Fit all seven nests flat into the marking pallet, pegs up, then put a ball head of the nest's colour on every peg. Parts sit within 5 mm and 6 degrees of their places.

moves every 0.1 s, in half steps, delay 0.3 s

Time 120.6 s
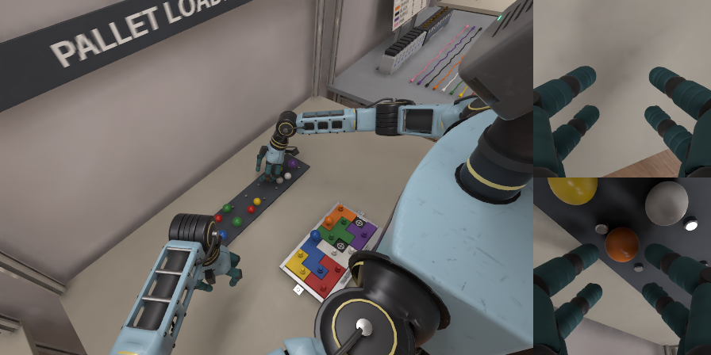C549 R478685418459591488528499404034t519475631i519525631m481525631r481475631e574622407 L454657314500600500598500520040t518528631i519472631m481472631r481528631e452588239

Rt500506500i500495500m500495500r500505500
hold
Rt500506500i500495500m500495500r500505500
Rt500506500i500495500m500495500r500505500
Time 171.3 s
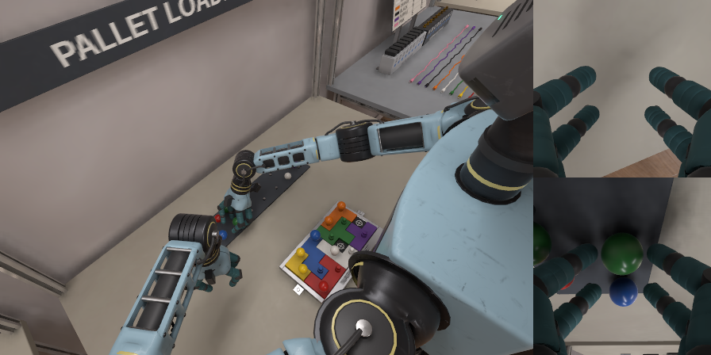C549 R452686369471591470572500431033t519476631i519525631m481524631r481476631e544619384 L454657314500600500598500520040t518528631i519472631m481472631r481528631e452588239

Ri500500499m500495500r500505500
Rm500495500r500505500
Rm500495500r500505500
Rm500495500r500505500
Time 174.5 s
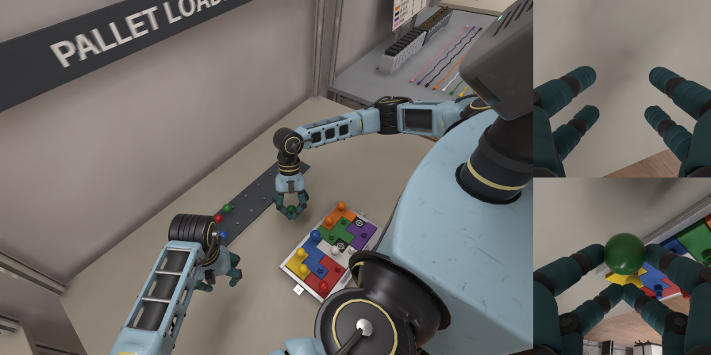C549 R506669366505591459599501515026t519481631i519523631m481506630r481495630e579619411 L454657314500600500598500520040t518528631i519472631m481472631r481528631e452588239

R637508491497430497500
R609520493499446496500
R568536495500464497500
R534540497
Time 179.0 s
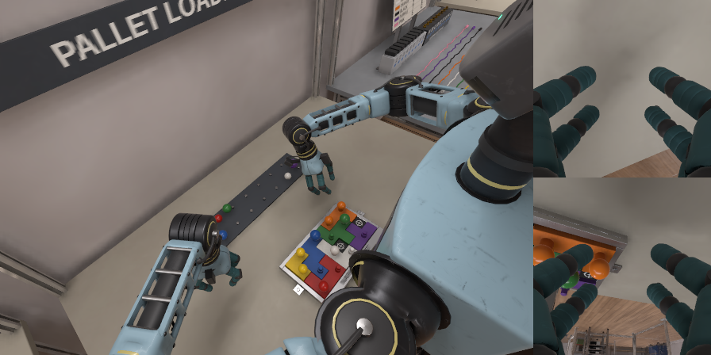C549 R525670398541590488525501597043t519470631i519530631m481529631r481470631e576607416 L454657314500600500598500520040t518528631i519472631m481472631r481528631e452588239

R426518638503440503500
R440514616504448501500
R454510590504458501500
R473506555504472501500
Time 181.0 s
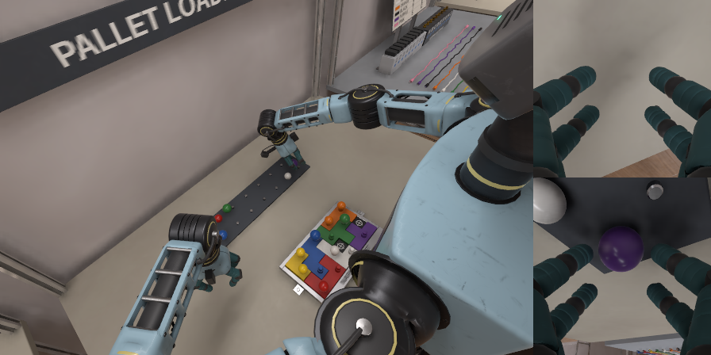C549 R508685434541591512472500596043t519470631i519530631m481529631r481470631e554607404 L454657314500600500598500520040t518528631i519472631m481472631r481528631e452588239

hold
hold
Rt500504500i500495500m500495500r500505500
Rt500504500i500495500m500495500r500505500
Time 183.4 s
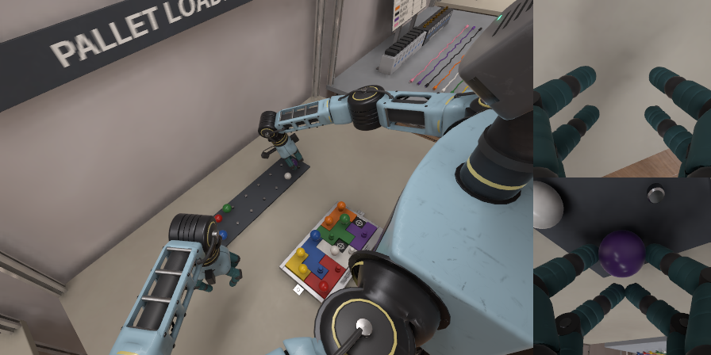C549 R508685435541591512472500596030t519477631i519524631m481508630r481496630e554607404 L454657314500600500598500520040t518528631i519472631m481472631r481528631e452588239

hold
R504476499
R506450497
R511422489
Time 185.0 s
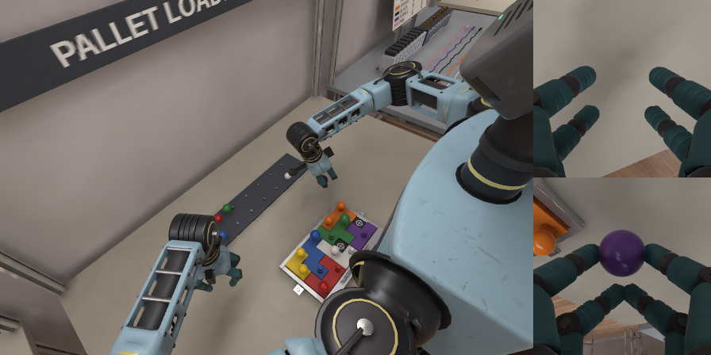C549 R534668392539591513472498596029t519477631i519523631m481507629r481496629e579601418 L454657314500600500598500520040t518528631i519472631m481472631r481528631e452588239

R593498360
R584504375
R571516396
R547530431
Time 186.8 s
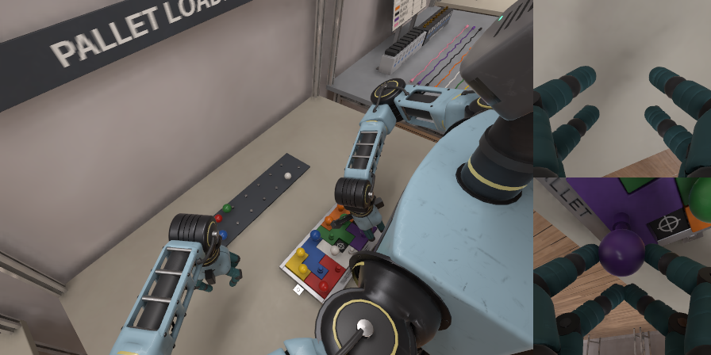C549 R557675355541591512472500596029t519477631i519523631m481507629r481496629e573610413 L454657314500600500598500520040t518528631i519472631m481472631r481528631e452588239

R503512500
R501512499
R501510499
hold
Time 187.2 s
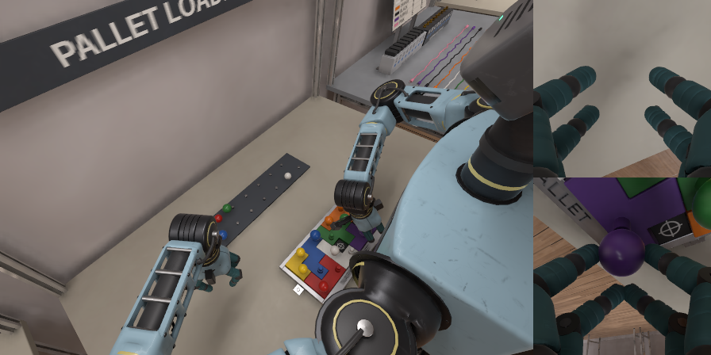C549 R557677355541591512472500596029t519477631i519523631m481507629r481496629e573611413 L454657314500600500598500520040t518528631i519472631m481472631r481528631e452588239

R503504500
hold
hold
R503500500
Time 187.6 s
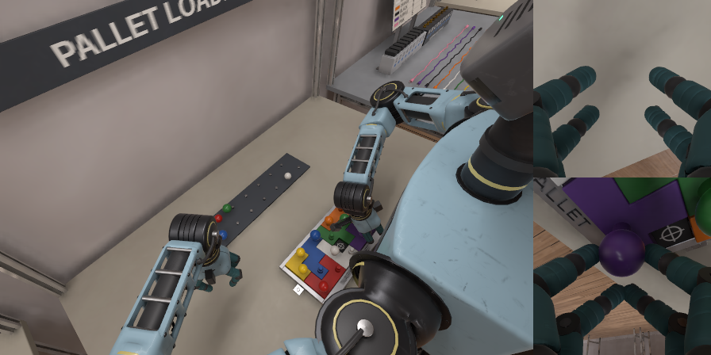C549 R557678355540591512472500596029t519477631i519523631m481507629r481496629e573612413 L454657314500600500598500520040t518528631i519472631m481472631r481528631e452588239

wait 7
Ri500486496m500489495
Rt500504499i500493498m500495498r500505498
Rt500499500i500501500m500501500r500499500
Rt500497500i500503500m500502500r500497500
Rt500496500i500504500m500504500r500496500
Rt500490500i500510500m500517501r500483501
Rt500492500i500508500m500519501r500479501
Rt500497500i500503500r500481501
Rt500502500i500499500m500509500r500488500
R503486500r500494500
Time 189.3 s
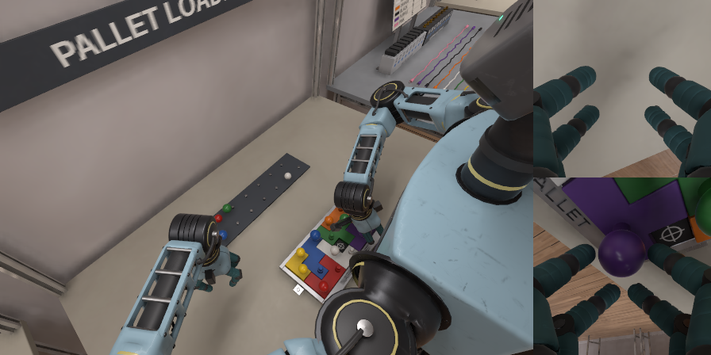C549 R557678355541591512472500596043t519470631i519529631m481516630r481487630e573612413 L454657314500600500598500520040t518528631i519472631m481472631r481528631e452588239

R501468501t500501500i500499500m500499500r500501500
R493446510t500505500i500495500m500496500r500503500
R477432525r500504500e493446518
R454444554i500495500e496434521
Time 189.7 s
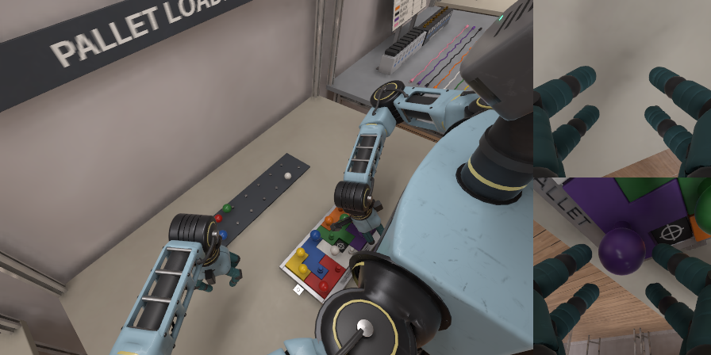C549 R557676355540591512472500596044t519470631i519531631m481528631r481472631e573611413 L454657314500600500598500520040t518528631i519472631m481472631r481528631e452588239

R428470580t500501500m500497500r500503500e500438520
R409494601t500505499i500492498m500492498r500509498
R400506613t500502499i500496499m500497499r500503499
R399512617t500506499i500491498m500492498r500508498
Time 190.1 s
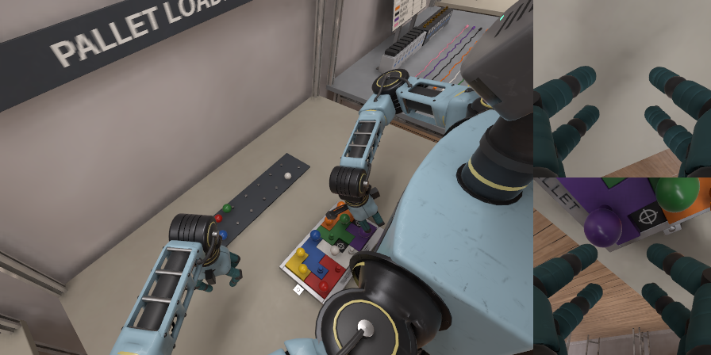C549 R551668362540591512472500596035t519474631i519526631m481524631r481476631e573602416 L454657314500600500598500520040t518528631i519472631m481472631r481528631e452588239

R398514618t500499501i500503501m500504501r500495501
R398516618
R396516617
R396518617r500497501
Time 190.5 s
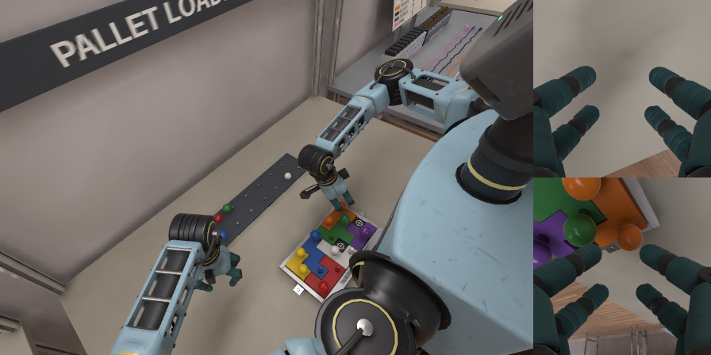C549 R534669381541590511473501596025t519478630i519520630m481518629r481481629e572598417 L454657314500600500598500520040t518528631i519472631m481472631r481528631e452588239

R396520617i500501500
R399520614
R403520610
R419518594
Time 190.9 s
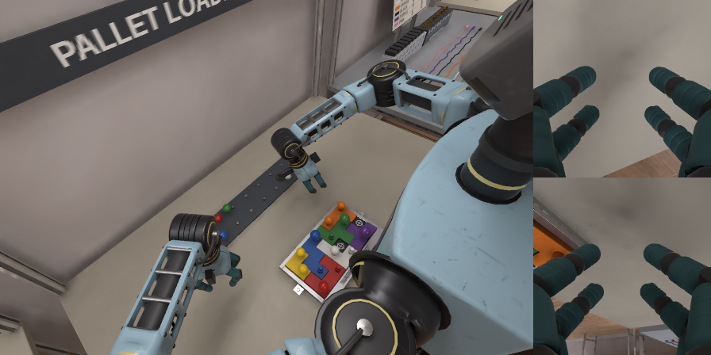C549 R517672400542590510473501596032t519476631i519524631m481524631r481476631e564598414 L454657314500600500598500520040t518528631i519472631m481472631r481528631e452588239

R437514573
R462508546
R480504523
hold
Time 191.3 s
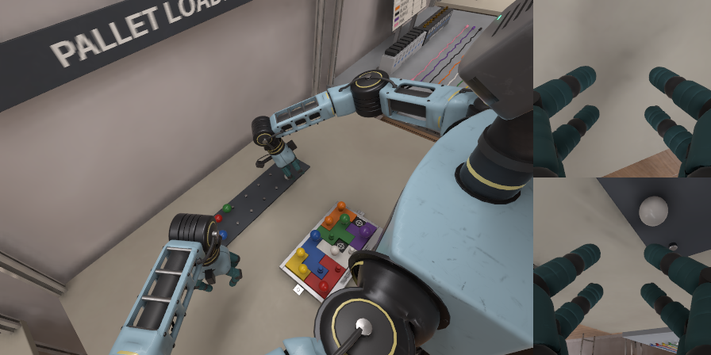C549 R503675417542590510473501596032t519476631i519525631m481524631r481475631e552600405 L454657314500600500598500520040t518528631i519472631m481472631r481528631e452588239

hold
hold
R503500500
R504502501
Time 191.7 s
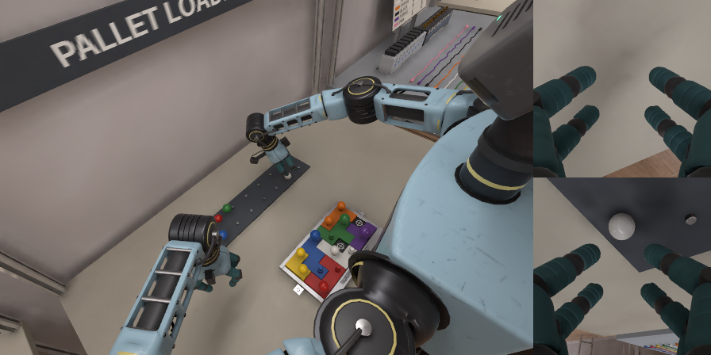C549 R500676420541591511473500596032t519476631i519525631m481524631r481475631e550601403 L454657314500600500598500520040t518528631i519472631m481472631r481528631e452588239

R510514501
R514528503
R517542503
R516546504
R514544503
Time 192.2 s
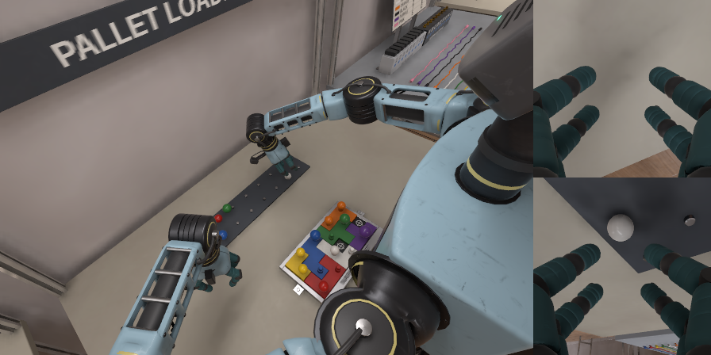C549 R500677420541591512472500596032t519476631i519525631m481524631r481475631e550602403 L454657314500600500598500520040t518528631i519472631m481472631r481528631e452588239

R510534501
hold
hold
hold
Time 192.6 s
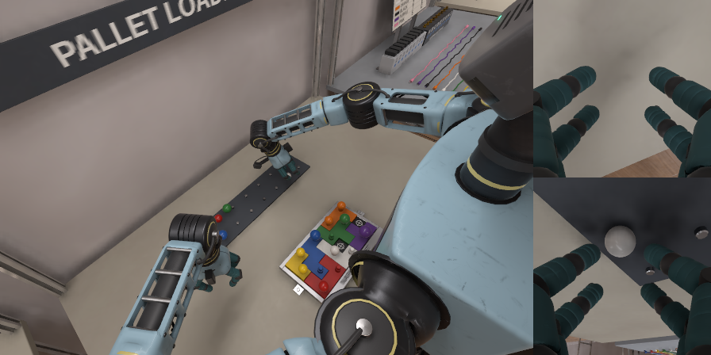C549 R502685421541591512472500596032t519476631i519525631m481524631r481475631e550605401 L454657314500600500598500520040t518528631i519472631m481472631r481528631e452588239

Rt500505500i500495500m500496500r500505500
hold
Rt500505500m500496500r500505500
Rt500505500i500495500m500496500r500505500
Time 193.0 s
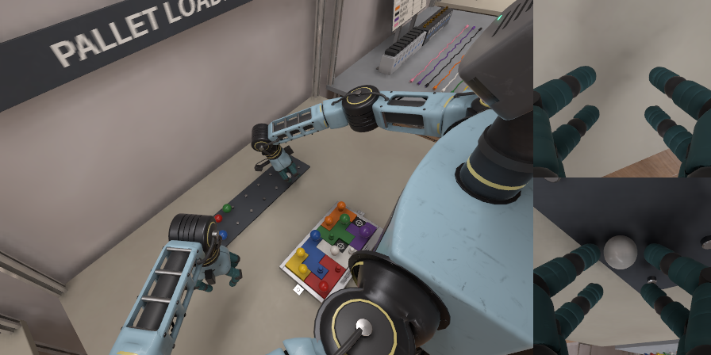C549 R503686421541591512472500596031t519477631i519524631m481524631r481476631e550606401 L454657314500600500598500520040t518528631i519472631m481472631r481528631e452588239

Rt500503500i500495500m500496500r500505500
Rt499500500i500500501m500496500r500505500
Rt500499500i500501500m500496501r500505500
Rm500496500r500505500
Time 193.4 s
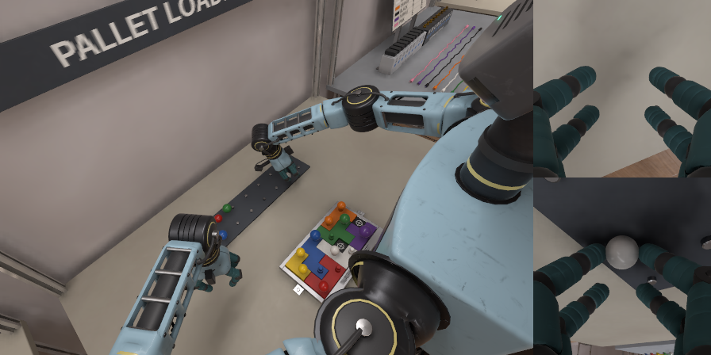C549 R503686421541591512472500596022t519481632i519520631m481519631r481482631e550606401 L454657314500600500598500520040t518528631i519472631m481472631r481528631e452588239

Rm500496500r500505500
Rm500495500r500505500
Rm500495500r500505500
Rm500495500r500505500
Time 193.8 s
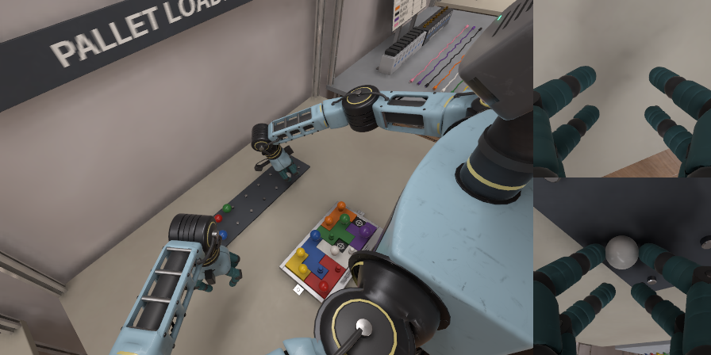C549 R503686421541591512472500596024t519480632i519521631m481514631r481488631e550606401 L454657314500600500598500520040t518528631i519472631m481472631r481528631e452588239

Rm500495500r500505500
Rm500495500r500504500
Rm500495500
Rt500505498i500493498m500495497r500505497
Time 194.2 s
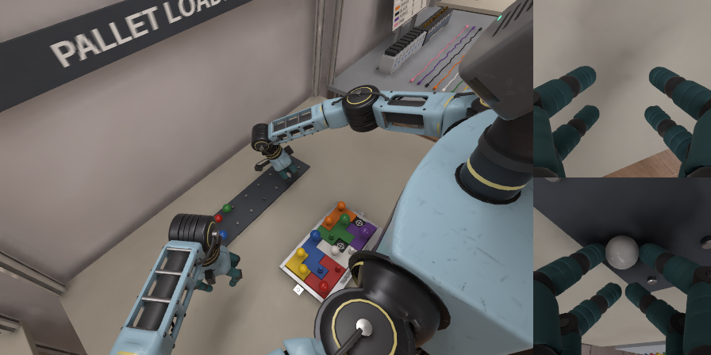C549 R503686421541591512472500596024t519480632i519521631m481509631r481493631e550606401 L454657314500600500598500520040t518528631i519472631m481472631r481528631e452588239

Rt500509497i500488496m500490495r500511494
Rt500512496i500483494m500486492r500516492
hold
R504486499r500514493
R504464499
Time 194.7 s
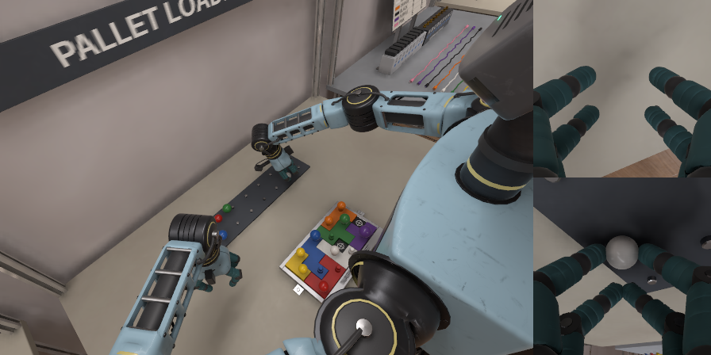C549 R503686421541591512472500596020t519482631i519519631m481507631r481495631e550606401 L454657314500600500598500520040t518528631i519472631m481472631r481528631e452588239

R507438493
R514416483500504500500
R531418452500510500500
R551440415499516499500
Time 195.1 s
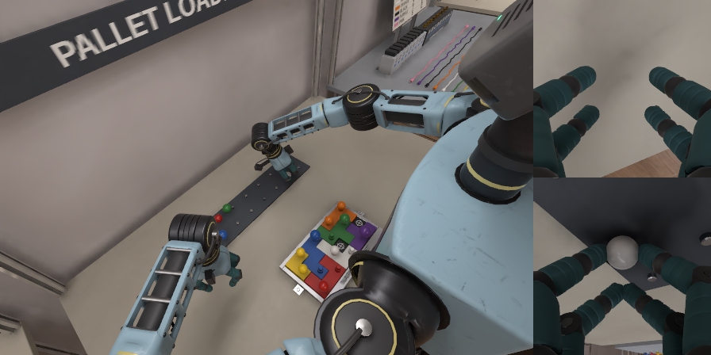C549 R503683421540591512472500596019t519483631i519518631m481506631r481495631e551603403 L454657314500600500598500520040t518528631i519472631m481472631r481528631e452588239

R568466384499522499500
R577484367499526499500
R583492362499528499500
R583496359497528497500
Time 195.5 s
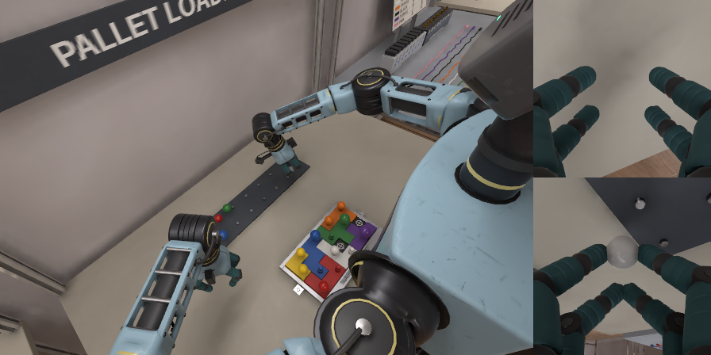C549 R507672412540591510477499597019t519483631i519518631m481506631r481495631e559598411 L454657314500600500598500520040t518528631i519472631m481472631r481528631e452588239

R584496358497528497500
R584496358497528497500
R583496356497528497500
R581496358499530499500
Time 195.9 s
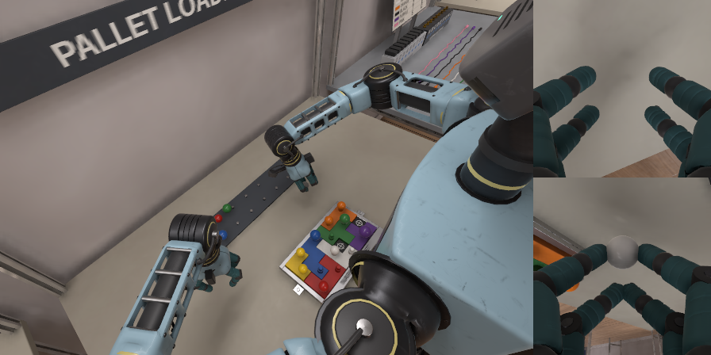C549 R519670389541591504492499600019t519483631i519518631m481506631r481495631e566600414 L454657314500600500598500520040t518528631i519472631m481472631r481528631e452588239

R581496358499530499500
R583496359499528499500e487528484
R577502367497526497500
R567510386497522497500
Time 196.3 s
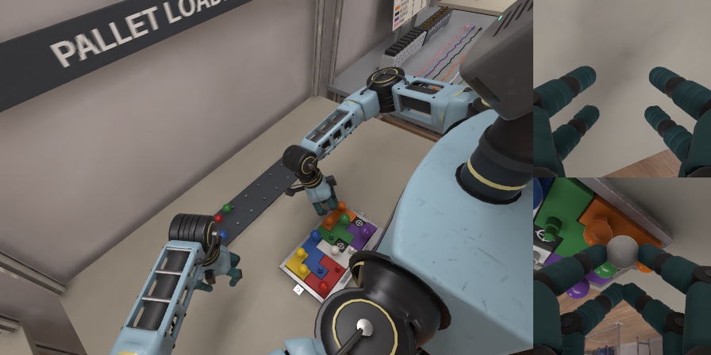C549 R532670366541591498507499600019t519483631i519518631m481506631r481495631e567604413 L454657314500600500598500520040t518528631i519472631m481472631r481528631e452588239

R550524417499516499500
R530538451497510500500
R517538477
R509526492
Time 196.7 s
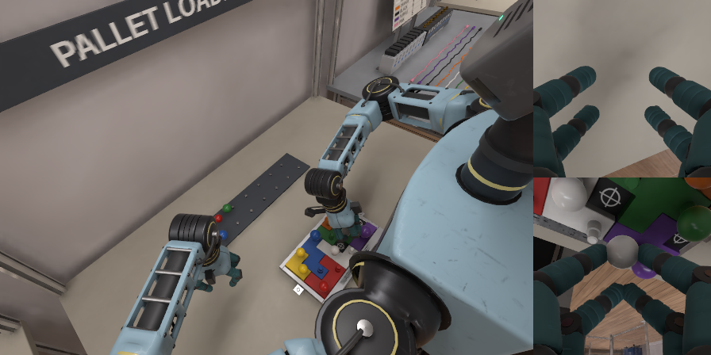C549 R542670347541591493519499598019t519483631i519518631m481506631r481495631e565608411 L454657314500600500598500520040t518528631i519472631m481472631r481528631e452588239

R504512499
hold
hold
hold
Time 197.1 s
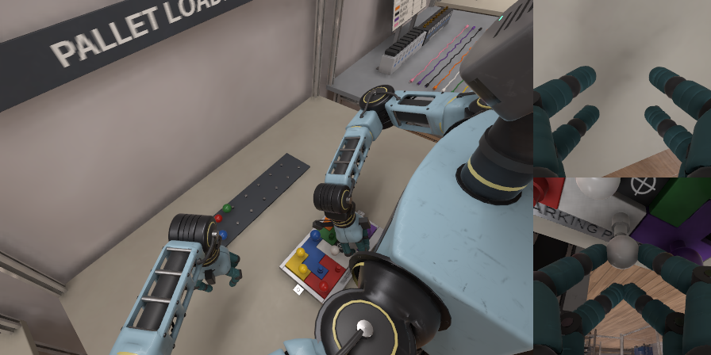C549 R545676340541591490523500597019t519483631i519518631m481506631r481495631e564612408 L454657314500600500598500520040t518528631i519472631m481472631r481528631e452588239

hold
R501500499
R500502497
R500506497
R501508499
R503510500
R503510500
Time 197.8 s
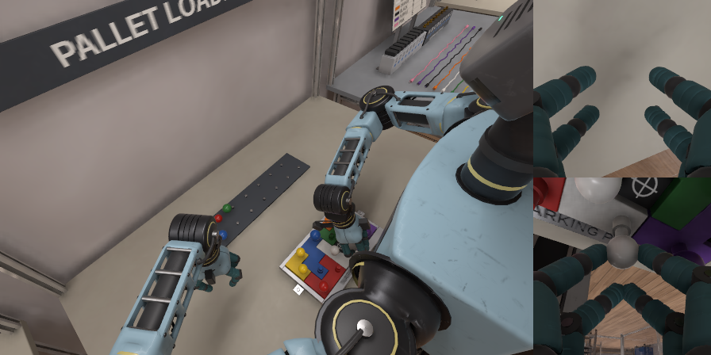C549 R545676340541591490524500597019t519483631i519518631m481506631r481495631e564612408 L454657314500600500598500520040t518528631i519472631m481472631r481528631e452588239

R503510500
R503510500
R503512500
hold
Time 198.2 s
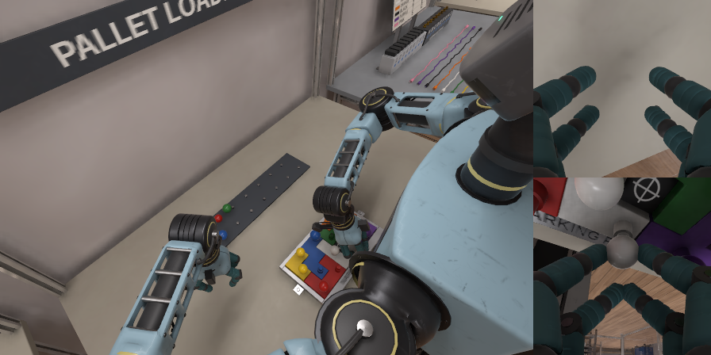C549 R545678340541591490524500597019t519483631i519518631m481506631r481495631e564613408 L454657314500600500598500520040t518528631i519472631m481472631r481528631e452588239

hold
hold
Rt500507498i500489496m500491495r500510495
Rt500502500i500497499m500497499r500503499
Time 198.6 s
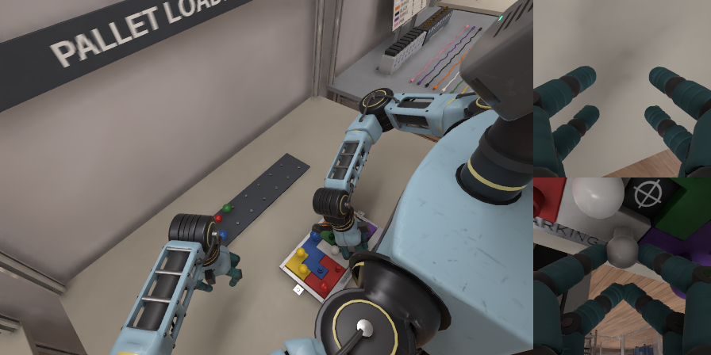C549 R545680340541591490524500597019t519483631i519518631m481506631r481495631e564613408 L454657314500600500598500520040t518528631i519472631m481472631r481528631e452588239

Rt500499500i500501500m500501500r500499500
Rt500497500i500503500m500503500r500496500
Rt500494500i500505500m500506500r500493500
Rt500490500i500510500m500515500r500482500
R503500500t500492500i500507500m500515500
Rt500499500i500502500
Ri500497500
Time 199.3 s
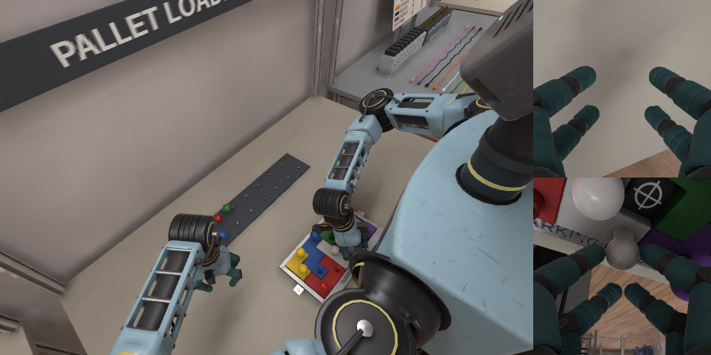C549 R545680340541591490524500597031t519476631i519524631m481513631r481488631e564614408 L454657314500600500598500520040t518528631i519472631m481472631r481528631e452588239

hold
R503494500 L501500504t500499500
R503472500i500499500 L497508523493506499500
R501448507501502501500t500497500i500503500m500504500r500496500 L491518548486512497500
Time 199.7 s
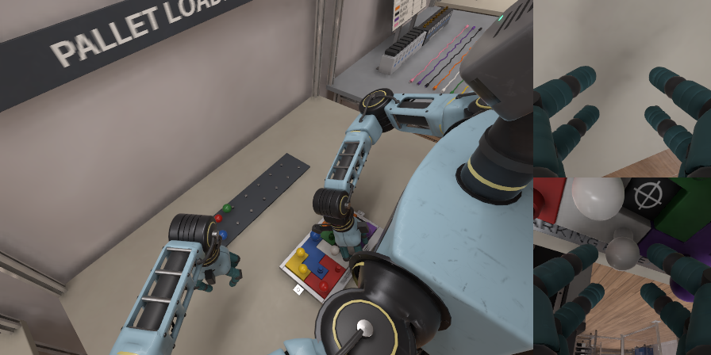C549 R545680340541591490524500597034t519475631i519525631m481524631r481476631e564614408 L454657314500600500598500520040t518528631i519472631m481472631r481528631e452588239

R500428534503512506500 L481534586477524497500
R500422571503524511500t500497500 L475546617469532497500
R499436613507540518500i500502500 L472554640465538498500
R501452646510552524500 L471556650462540501500
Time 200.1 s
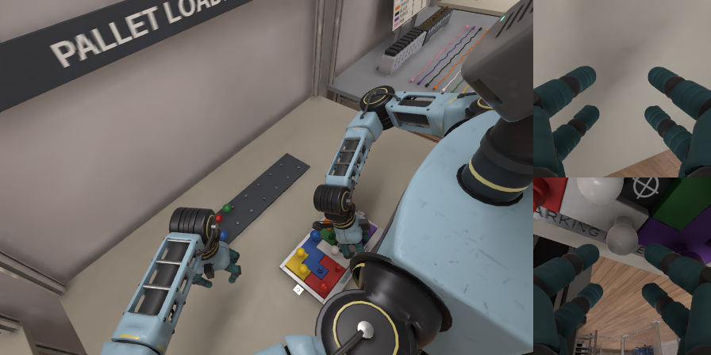C549 R545673341540591490525500597036t519473631i519526631m481527631r481473631e565610410 L452660320501600493599500514039t518527631i519472631m481472631r481528631e448590249

R502466664514560526500 L472558648462540504500
R501470671517562526500 L474552638465540507500
R499472673518562524500 L481542612472532506500
R496472670523562523500 L487530581480524506500
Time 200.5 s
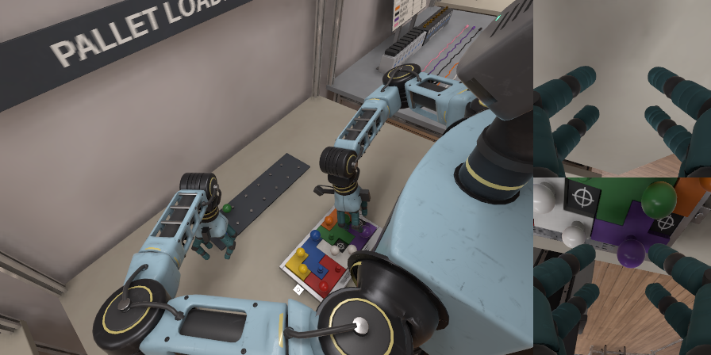C549 R544664362525596485549500587039t519472631i519528631m481528631r481472631e587600420 L447669343499596472600499492039t518527631i519472631m481472631r481528631e449596284

R496472667524562521500 L494516545490516507500
R496474656524558518500
R497478627521548513500
R497484593517536509500 L497500497501502501500
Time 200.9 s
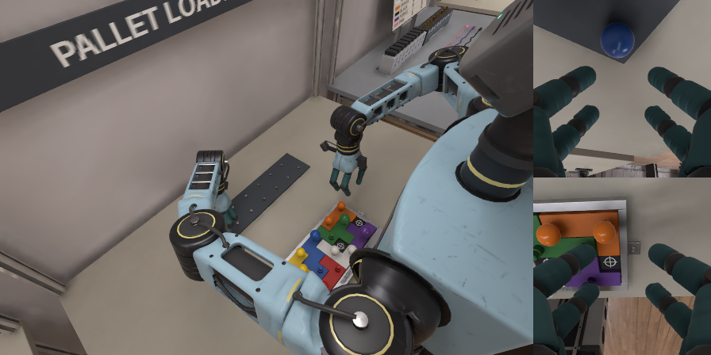C549 R544660391508599490576501565039t519472631i519528631m481528631r481472631e610593420 L444675358492591458598498478039t518527631i519472631m481472631r481528631e463601309

R498490555
R500494525507510501500
R500498508
R500498500
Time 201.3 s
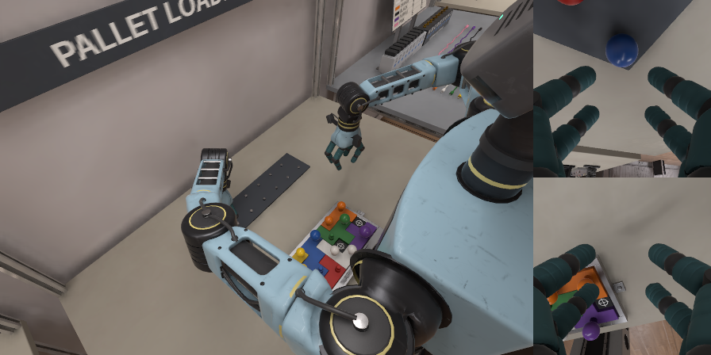C549 R543657408500600498589500546039t519472631i519528631m481528631r481472631e618590418 L444676359490590459597500476039t518527631i519472631m481472631r481528631e464601310

hold
hold
hold
hold
R497500494 L500498494
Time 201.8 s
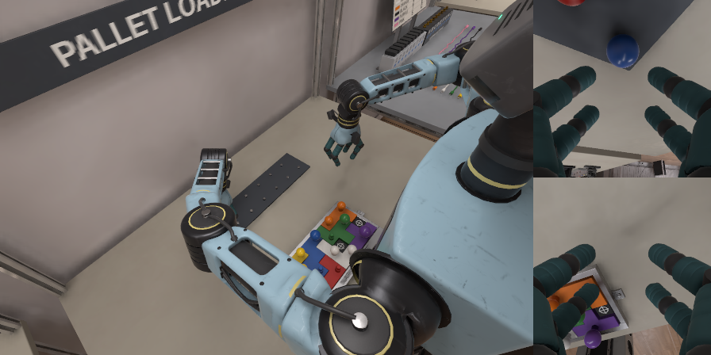C549 R543657410500600500590500544039t519472631i519528631m481528631r481472631e618590418 L444676359490591459597500476039t518527631i519472631m481472631r481528631e464601310

hold
hold
L499500496
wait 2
L501500496i500501500m500501500r500499500
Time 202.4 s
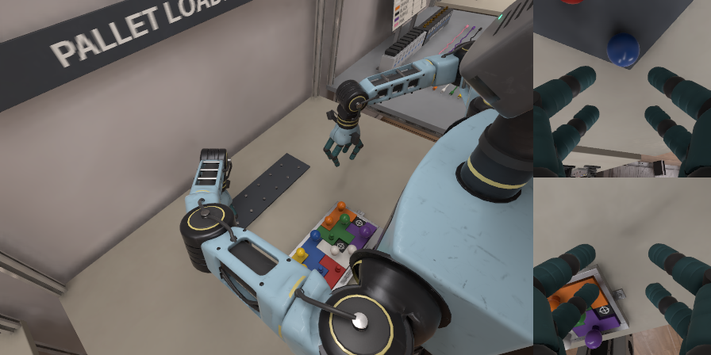C549 R543657410500600500590500544039t519472631i519528631m481528631r481472631e618590418 L444676359490591459597500476039t518527631i519472631m481472631r481528631e463601310

L501512493
L501526487
L501540484
L500546483
L500542486
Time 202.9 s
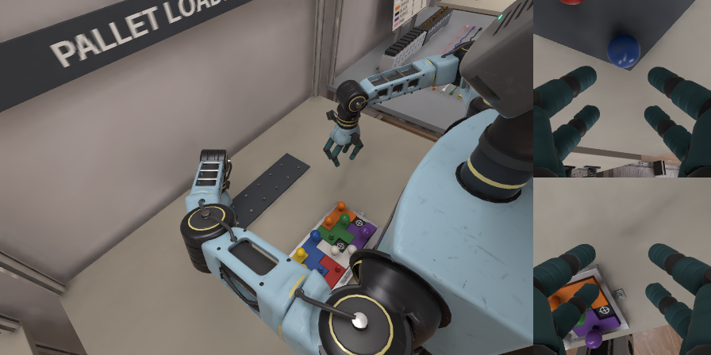C549 R543657410500600500590500544039t519472631i519528631m481528631r481472631e618590418 L444677358490591459597500476038t518527631i519473631m481473631r481527631e464602310

L499534490
hold
L500510494
hold
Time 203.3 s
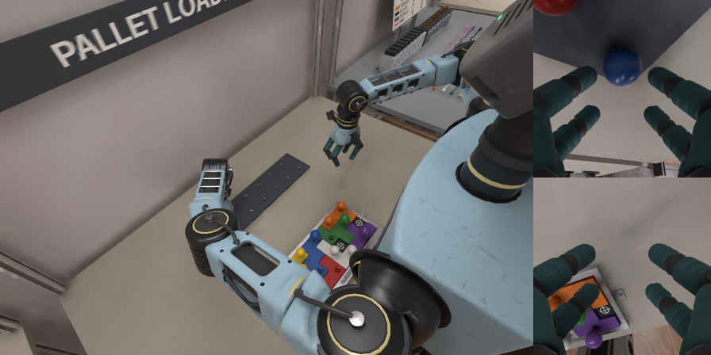C549 R543657410500600500590500544039t519472631i519528631m481528631r481472631e618590418 L443684357490590459597500476038t518527631i519473631m481473631r481527631e465605310

Lt500495500i500505500m500505500r500495500
hold
Lt500495500i500505500m500505500r500495500
Lt500495500i500505500m500505500r500495500
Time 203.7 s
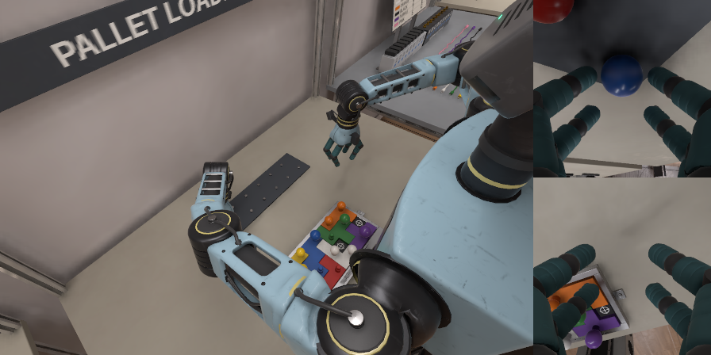C549 R543657410500600500590500544039t519472631i519528631m481528631r481472631e618590418 L443686356490591459597500476037t518526631i519474631m481474631r481527631e465606310

Lt500499500i500501500m500505500r500495500
Lm500505500r500495500
Lm500505500r500495500
Lm500505500r500495500
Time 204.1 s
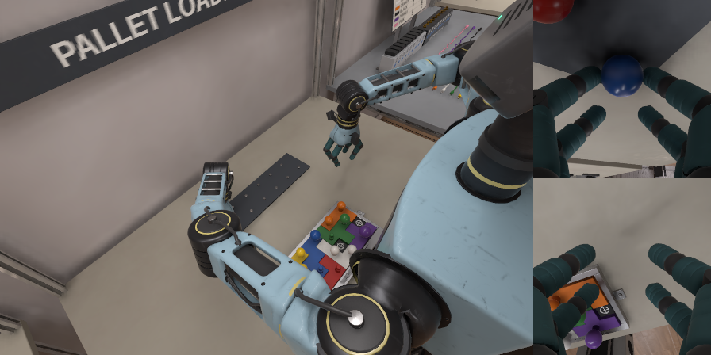C549 R543657410500600500590500544039t519472631i519528631m481528631r481472631e618590418 L443686356490591459597500476029t518522632i519477632m481480631r481520631e465606310

Lm500505500r500495500
Lm500505500r500495500
Lm500505500r500495500
Lm500505500r500495500
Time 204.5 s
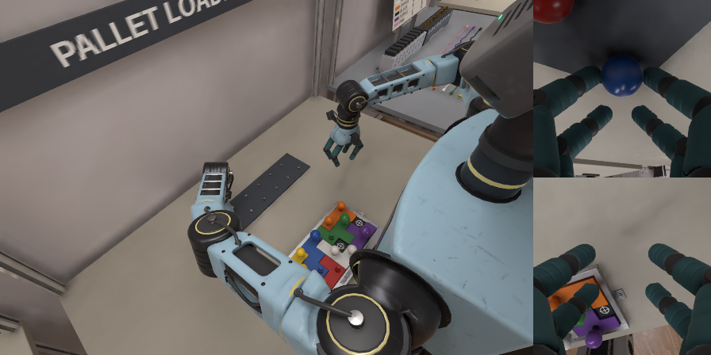C549 R543657410500600500590500544039t519472631i519528631m481528631r481472631e618590418 L443686356490591459597500476030t518523631i519477631m481485631r481516631e465606310

Lm500505500r500495500
Lm500505500r500495500
Lm500505500r500495500
Lt500496499i500505499m500503499r500497499
